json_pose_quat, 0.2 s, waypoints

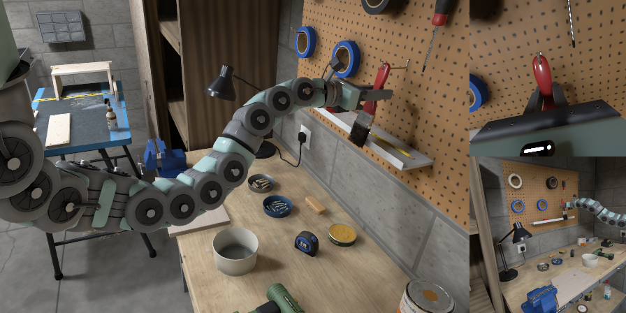R 940 202 519, 100 -2 -10, -2 -100 0, 24. Base. Camera 294 -482 826, 29 82 -50, 94 -33 0
{"arm": {"position": [0.940, 0.202, 0.519], "rotation": [0.005, 0.740, -0.006, 0.672], "gripper": 0.024}, "base": [0.000, 0.000, 0.000]}

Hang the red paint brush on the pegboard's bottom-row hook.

{"arm": {"position": [0.945, 0.202, 0.519], "rotation": [0.001, 0.737, -0.005, 0.676], "gripper": 0.000}}
